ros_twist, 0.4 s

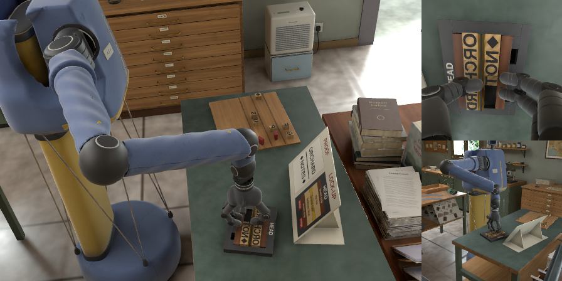R 623 -550 37, 1 0 -100, -98 19 -1, 27, tips 0 -27 159, 15 23 161, -15 23 160. Camera 592 -1601 1289, -5 77 -64, 100 0 -7

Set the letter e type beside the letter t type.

twist: {linear: {x: -0.020, y: 0.148, z: 0.042}, angular: {x: 0.01, y: 0.01, z: -0.41}}
gripper: {position: 0.027}
thumb: {thumb_x: 0.000, thumb_y: 0.002, thumb_z: -0.001}
index: {index_x: 0.000, index_y: 0.000, index_z: 0.000}
middle: {middle_x: 0.000, middle_y: 0.000, middle_z: 0.000}
